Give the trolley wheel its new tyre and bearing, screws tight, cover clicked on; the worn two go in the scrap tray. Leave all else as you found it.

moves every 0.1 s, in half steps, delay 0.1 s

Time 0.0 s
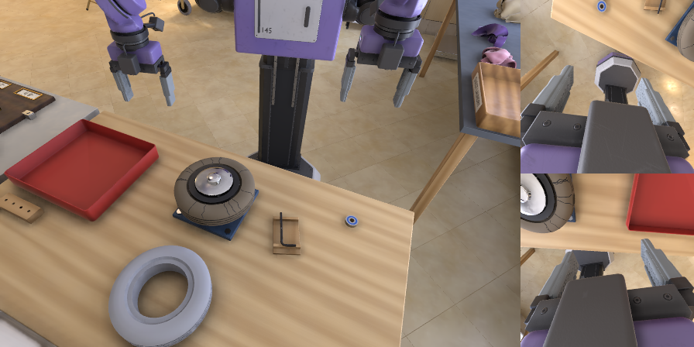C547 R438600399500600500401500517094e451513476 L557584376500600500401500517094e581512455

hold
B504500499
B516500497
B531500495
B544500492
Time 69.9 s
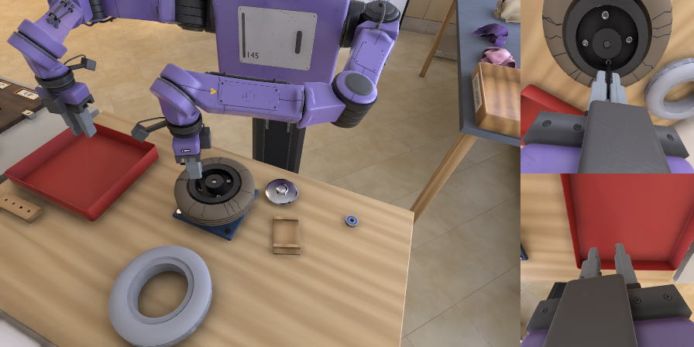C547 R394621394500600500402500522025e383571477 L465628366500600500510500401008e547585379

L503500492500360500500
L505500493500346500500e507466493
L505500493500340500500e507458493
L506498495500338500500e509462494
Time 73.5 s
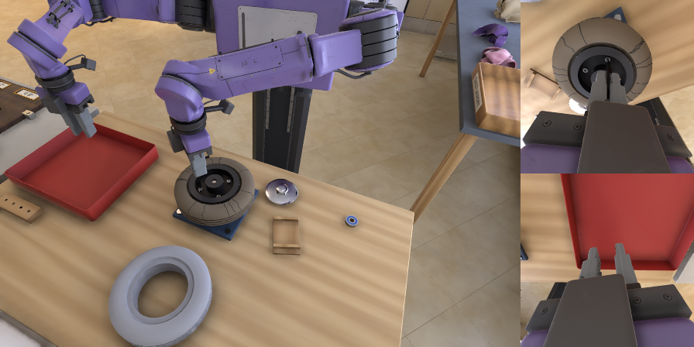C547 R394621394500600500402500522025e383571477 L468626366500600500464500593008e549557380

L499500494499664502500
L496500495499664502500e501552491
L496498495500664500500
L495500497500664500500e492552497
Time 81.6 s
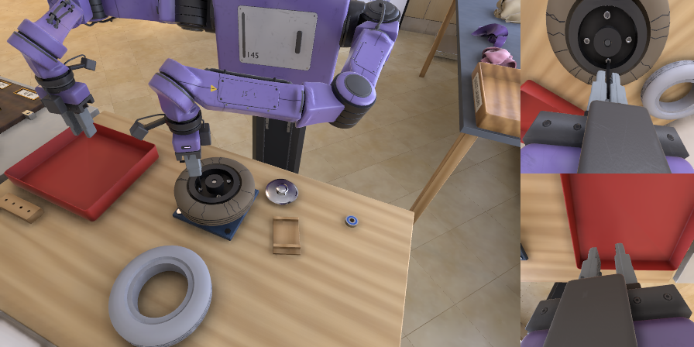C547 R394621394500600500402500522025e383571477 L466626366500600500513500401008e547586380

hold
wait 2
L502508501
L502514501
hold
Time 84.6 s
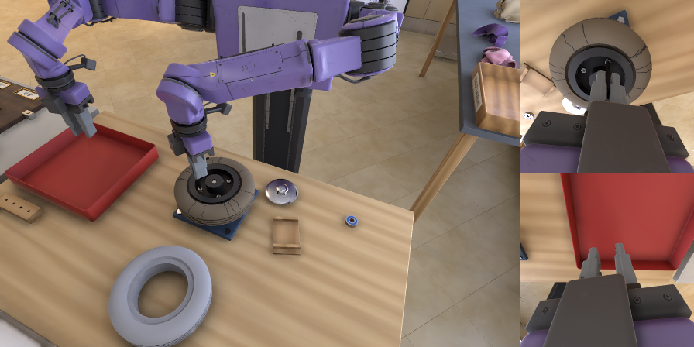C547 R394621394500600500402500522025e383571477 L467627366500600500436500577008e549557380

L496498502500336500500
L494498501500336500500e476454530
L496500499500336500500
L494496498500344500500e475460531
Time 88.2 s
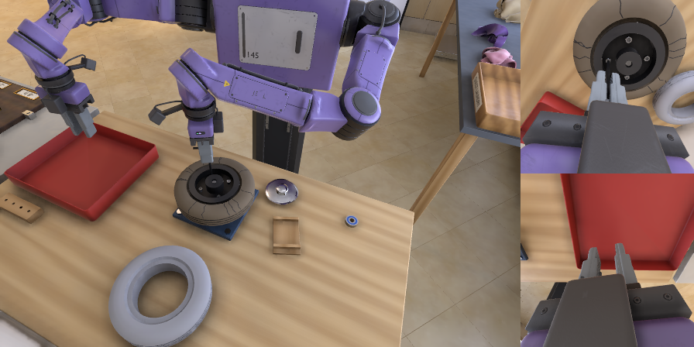C547 R394621394500600500402500522025e383571477 L471626377500600500510500401008e552594380

hold
L500506500
L500512500
L500514500
hold
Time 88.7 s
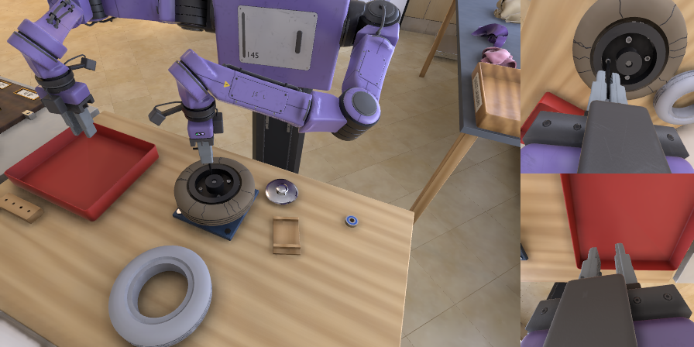C547 R394621394500600500402500522025e383571477 L471627377500600500510500401008e552595380

hold
hold
hold
L501500498500450500500e502486494
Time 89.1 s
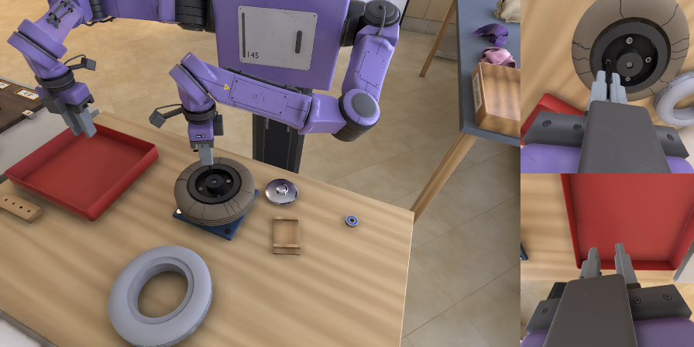C547 R394621394500600500402500522025e383571477 L471628377500600500510500401008e552595380

L502500497500400500500
L502498494500360500500e512456484
L505498493500344500500
L505498493500340500500e513450485
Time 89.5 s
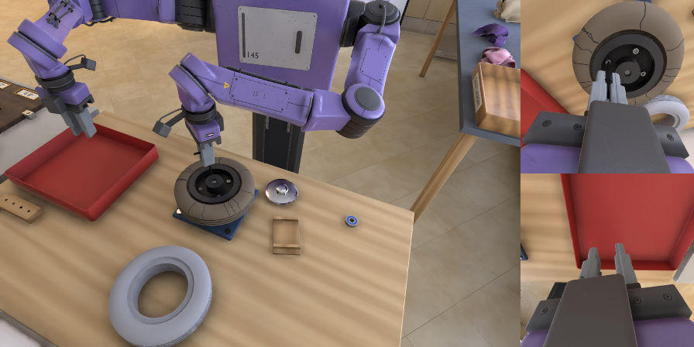C547 R394621394500600500402500522025e383571477 L471628377500600500557500418008e553592379

L506498495500336500500e512448487
L507498497500336500500e513452489
L507498497500336500500
L507498500500336500500e509442491
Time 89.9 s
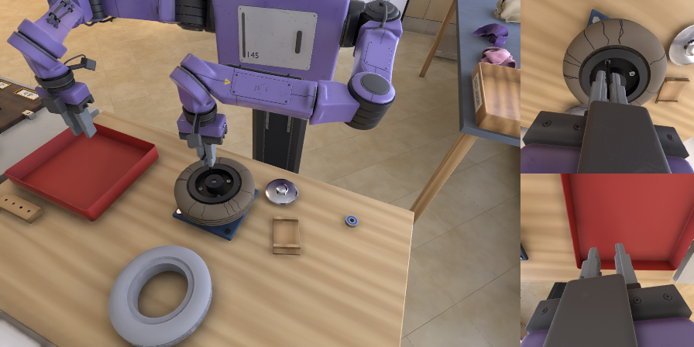C547 R394621394500600500402500522025e383571477 L472628376500600500600500492008e555584376

L506498502500336500500e512444494
L506498502500336500500
L506498502500336500500e508444499
L505498503500336500500
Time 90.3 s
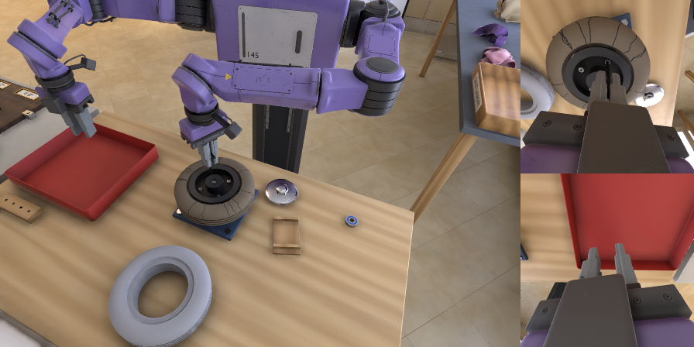C547 R394621394500600500402500522025e383571477 L473628377500600500569500573008e556575375

L504498505500336500500e499442504
L501498506500336500500e497440508
L501498506500334500500e493444510
L499498504500334500500
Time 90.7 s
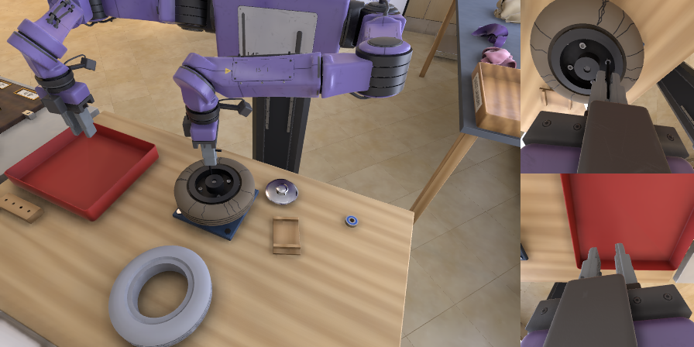C547 R394621394500600500402500522025e383571477 L473628377500600500487500599008e557566376

L498498506500334500500e488440516
L497498505500336500500
L495498504500336500500e484442523
L496498502500336500500
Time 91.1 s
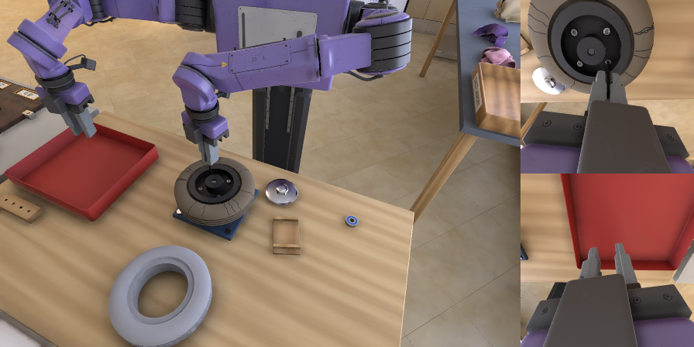C547 R394621394500600500402500522025e383571477 L472628378500600500414500551008e555556378

L496498499500336500500e480444528
L496498499500336500500
L494498498499344502500e478448534
L497492498499386502500
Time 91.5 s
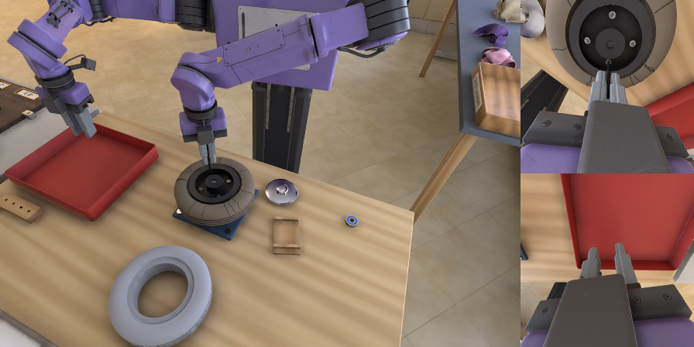C547 R394621394500600500402500522025e383571477 L472628378500600500406501466008e551547382

L500486497499442502500
L501484498500520500500
L504490501500586500500e518526478
L506496502500632500500e523548467
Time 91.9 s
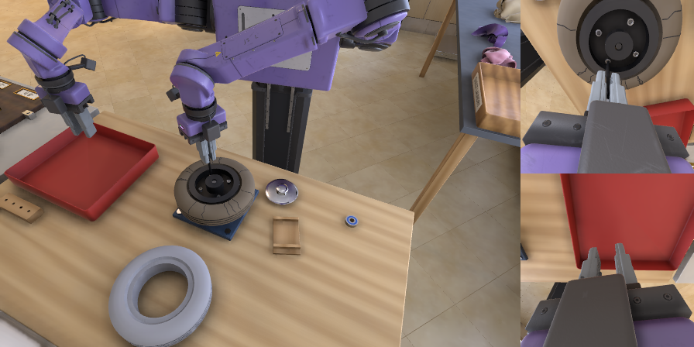C547 R393621394500600500402500522025e383572477 L471626378500600500418500442008e550542386

L506498502500652500500
L506500499500660500500e523560467
L507500497500662500500e521562471
L505500496500664500500e520568472
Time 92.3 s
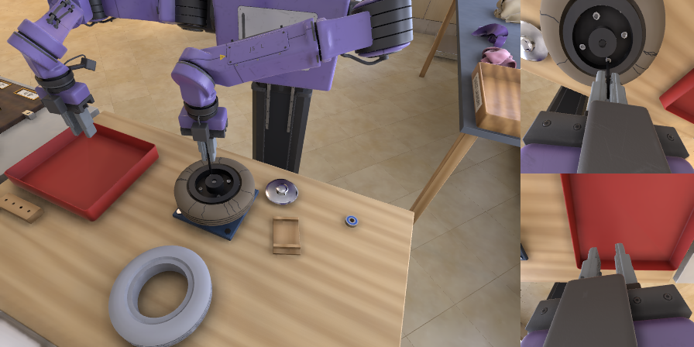C547 R394621394500600500402500522025e383571477 L472626378500600500402500519008e553549381

L503500495500664500500
L503500492500664500500e513562482
L503500492500664500500e510562485
L502500494500664500500e508562489
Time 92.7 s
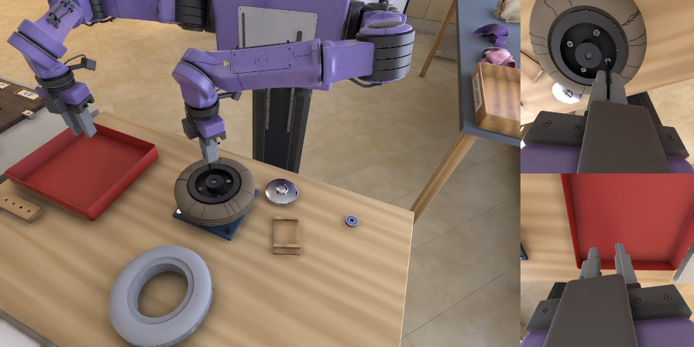C547 R394621394500600500402500522025e383571477 L473626378500600501453499589008e556559377

L502500494499664502500e504562491
L499500494499664502500
L496500495499664502500e498558496
L495500497499664502500e494562501
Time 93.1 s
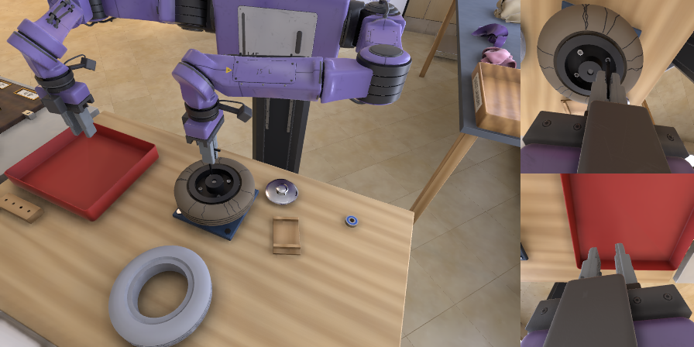C547 R394621394500600500402500522025e383571477 L473626377500600501540500592008e557569375

Re500502500 L494500498500664500500
L494500498498664499500
L494502498498664499500e489558509
L494500501499664502500
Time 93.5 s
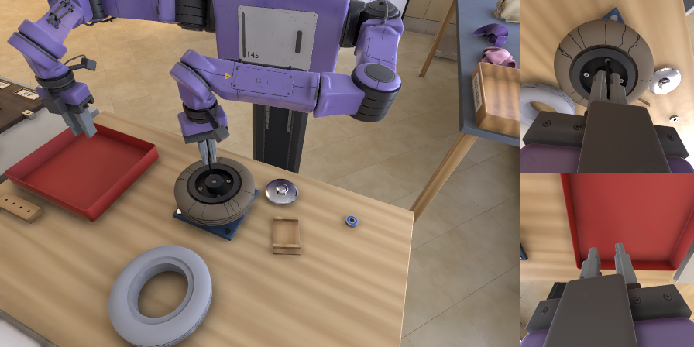C547 R394621394500600500402500522025e383571477 L472626376500600500596500527008e556578375

L495500504500664500500e489554512
L496500502500664500500
L497500505500664500500e486556517
L497500505500664500500
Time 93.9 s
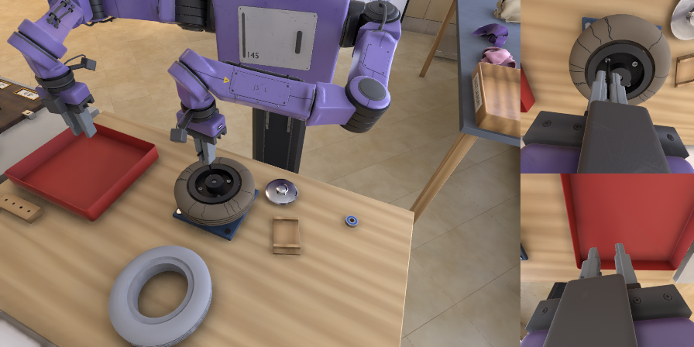C547 R394621394500600500402500522025e383571477 L471626376500600500581500442008e554586377

L498500506500656500500
L500500503500614500500
L500500503500568500500
hold
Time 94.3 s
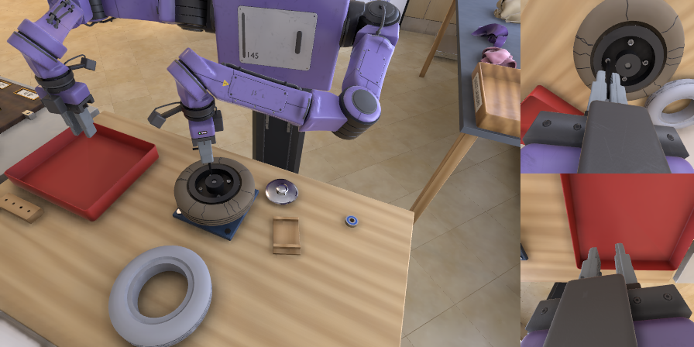C547 R394621394500600500402500522025e383571477 L471626377500600500518500402008e552593379

hold
hold
hold
hold
L502510501
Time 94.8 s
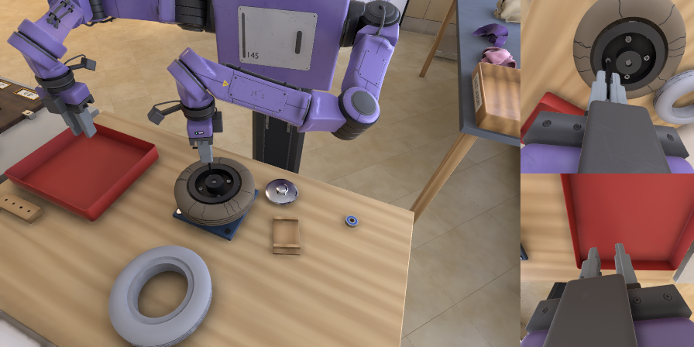C547 R394621394500600500402500522025e383571477 L471626377500600500510500400008e551594380

L502516501
L502516501
hold
hold
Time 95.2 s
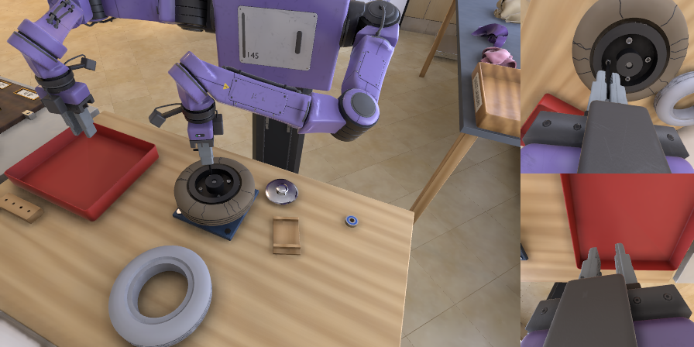C547 R394621394500600500402500522025e383571477 L471628377500600500510500400008e552595380

hold
L501500498500450500500e506488495
L501500496500400500500
L502498494500360500500e513460485
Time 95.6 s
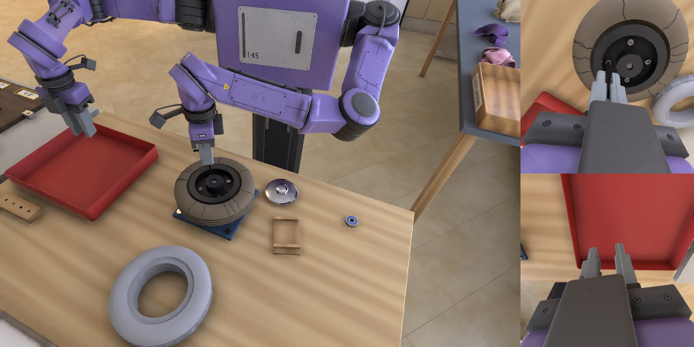C547 R394621394500600500402500522025e383571477 L471628377500600500522500402008e552595380

L503498492500344500500
L505498493500338500500e513452485
L505498496500336500500e515450486
L507498497500336500500
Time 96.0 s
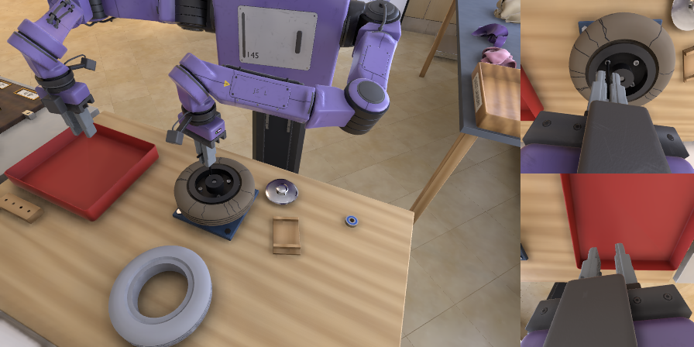C547 R394621394500600500402500522025e383571477 L471628376500600500587500450008e554588377

L506498499500336500500e513448489
L506498499500336500500
L506498502500336500500e507444493
L506498502500336500500e508444496
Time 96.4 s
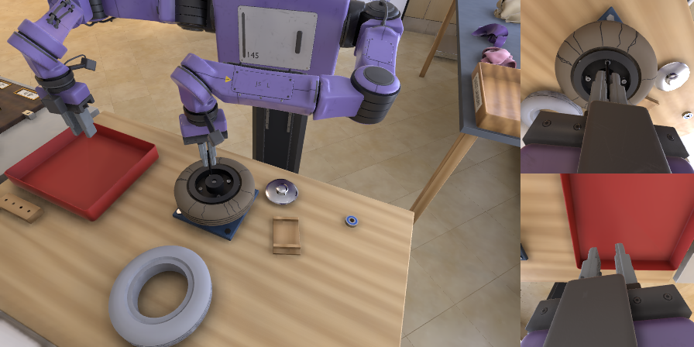C547 R394621394500600500402500522025e383571477 L472628376500600500593500536008e556580376

L506498502500336500500
L505498503500336500500e502442501
L504498505500336500500
L502498504501336498500e497440508
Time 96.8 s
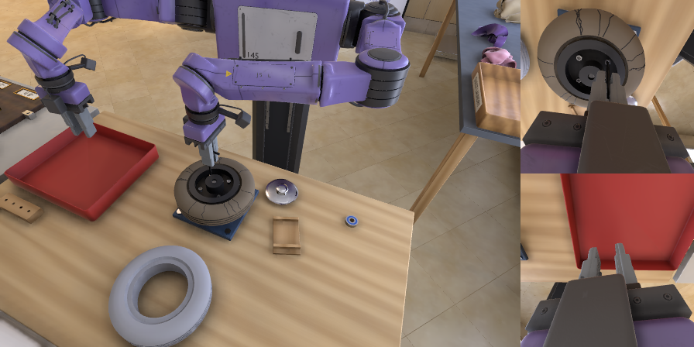C547 R394621394500600500402500522025e383572477 L473628377499600500530500595008e557570375

L501498506501336498500e493442510
L499498504501336498500
L499498504500336500500e487442515
L498498503500334500500
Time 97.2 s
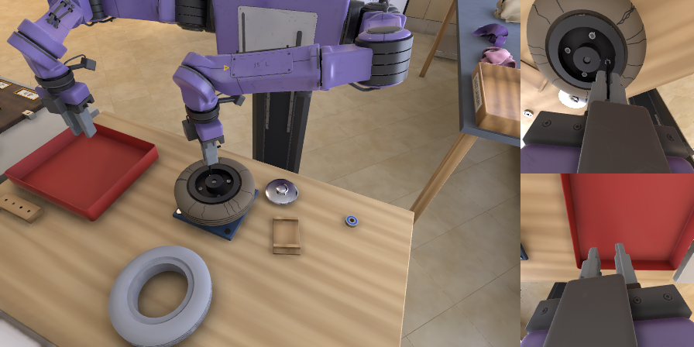C547 R394621394500600500402500522025e383571477 L473628378500600500445500584008e556561376

L496498502500336500500e484440523
L496498502500336500500e481442526
L494498501500336500500
L496498499500336500500e477444533
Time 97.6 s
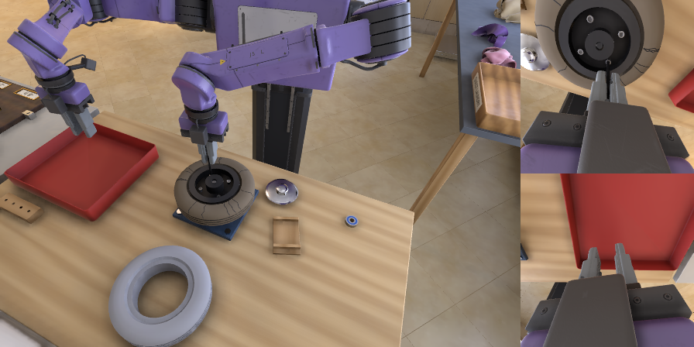C547 R394621394500600500402500522025e383571477 L472628378500600500400500510008e553551380

L495498497500344500500
L497492498500384500500e484460526
L498486499500440500500e495476514
L501484498499520502500e510504493
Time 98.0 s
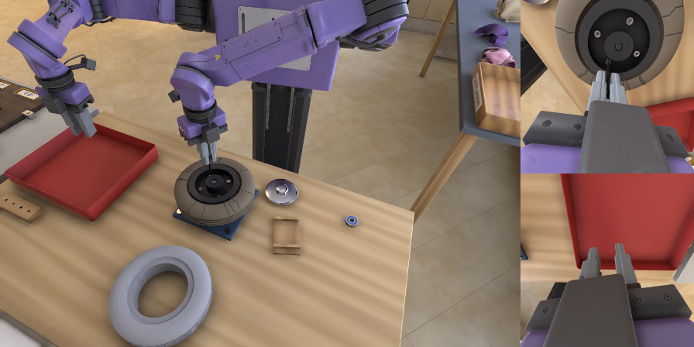C547 R393621394500600500402500522025e383572477 L471628378500600501422500438008e550543385

L504490501499588502500e518528478
L506496502500632500500e522546469
L507498500500652500500
L506500499500660500500e522560469
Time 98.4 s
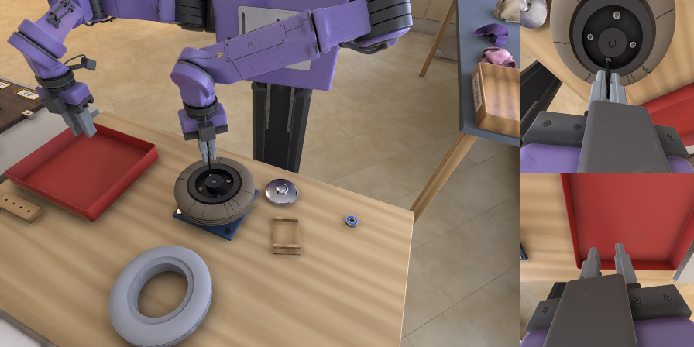C547 R394621394500600500402500522025e383571477 L472626378500600500403500476008e552545383

L506500499500662500500
L505500496500664500500e516566474
L503500495497664500500
L505500493499664502500e511564481
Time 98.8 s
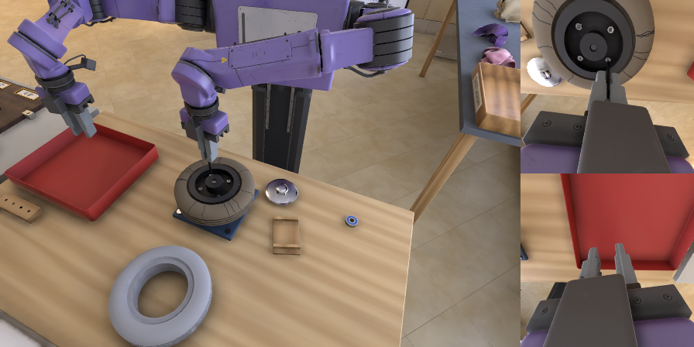C547 R394621394500600500402500522025e383571477 L473626378500600501420500560008e555554378

L502500494499664502500e510562485
L502500494500664500500e507568487
L500500493500664500500
L499500494498664499500e496562495
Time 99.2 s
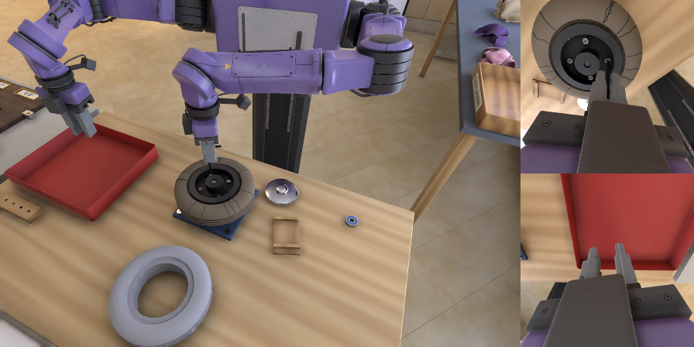C547 R394621394500600500402500522025e383572477 L473626377500600500496500600008e557564376

Re500502500 L498500496500664500500
L497500498499664502500
L495502497499664502500e490558503
L495500497499664502500
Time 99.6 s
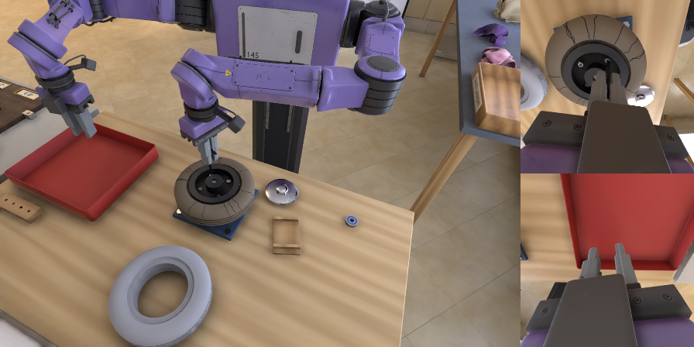C547 R394621394500600500402500522025e383571477 L473626376500600500576500566008e556574375

L496500499500664500500e489558509
L494500501500664500500
L495500504500664500500e485558514
L495500504499664502500
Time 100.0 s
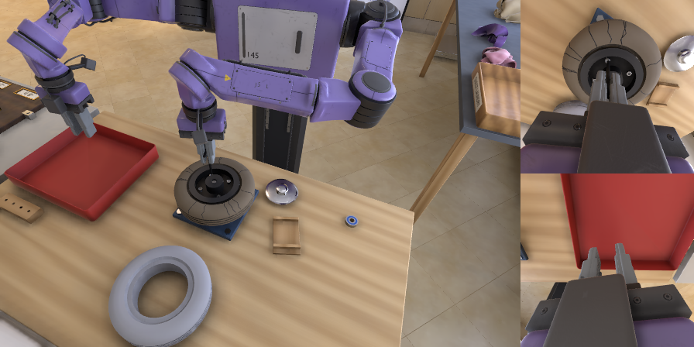C547 R394621394500600500402500522025e383571477 L472626376500600501598500482008e555583376

L498500503499664502500e486558517
L498500506499664502500
L499500504500656500500
L500500503500614500500e495516507
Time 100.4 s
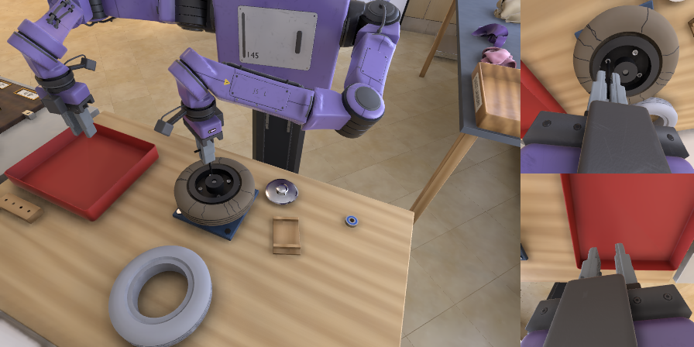C547 R394621394500600500402500522025e383571477 L471626377500600500548500412008e553591379

L499500502500566500500
hold
hold
hold
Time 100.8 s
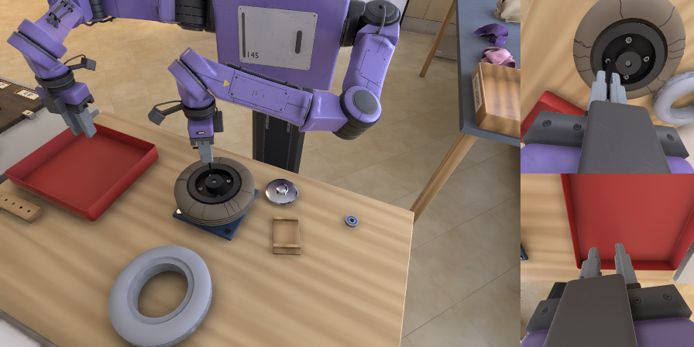C547 R394621394500600500402500522025e383571477 L471626377500600500511500401008e552593379

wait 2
L502506501
L502514501
hold
L500508500
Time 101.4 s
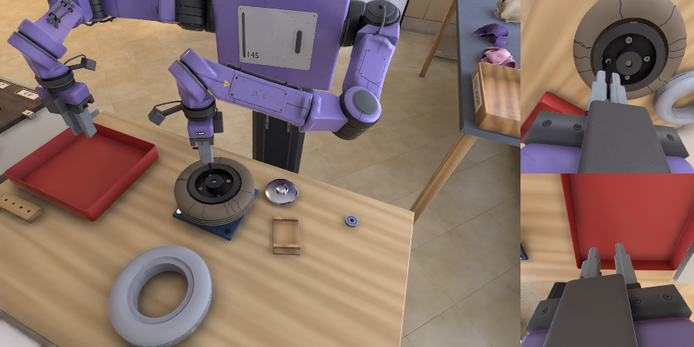C547 R394621394500600500402500522025e383571477 L471627377500600500511500401008e552594380

hold
hold
hold
L501500498500452500500
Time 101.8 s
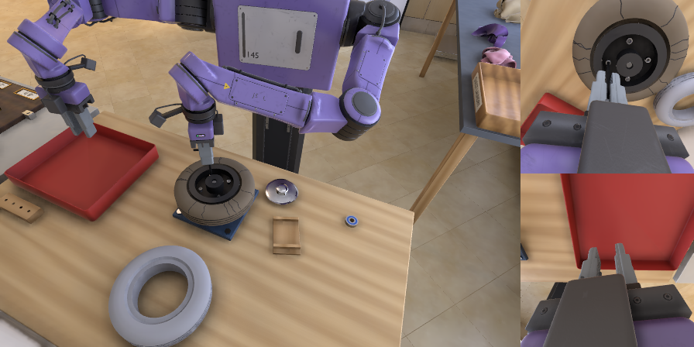C547 R394621394500600500402500522025e383571477 L471628377500600500511500401008e552595380

L501500496500402500500e508472489
L502500494500362500500
L502498494500346500500e510454485
L503498495500340500500
